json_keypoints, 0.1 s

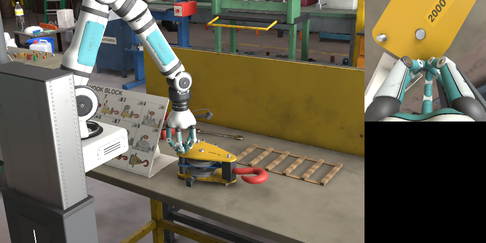R 382 -159 117, 0 0 -100, -97 24 0, 11, tips 0 -12 144, 10 -4 143, 10 8 144, 1 16 143, -12 -10 144. Base. Camera -907 -1144 833, 74 57 -35, 59 -80 -4
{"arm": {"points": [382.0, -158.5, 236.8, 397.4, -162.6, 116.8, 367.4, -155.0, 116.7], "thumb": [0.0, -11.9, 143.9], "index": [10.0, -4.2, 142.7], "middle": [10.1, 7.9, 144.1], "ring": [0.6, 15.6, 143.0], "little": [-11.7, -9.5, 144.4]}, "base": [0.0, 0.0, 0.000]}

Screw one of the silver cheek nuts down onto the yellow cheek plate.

{"arm": {"points": [381.0, -155.5, 236.8, 403.9, -160.3, 116.8, 357.9, -150.9, 116.8], "thumb": [0.0, -24.1, 145.9], "index": [23.1, -7.3, 145.7], "middle": [14.2, 19.0, 145.6], "ring": [-11.6, 20.7, 145.6], "little": [-21.8, -9.5, 145.9]}, "base": [0.0, 0.2, 0.000]}
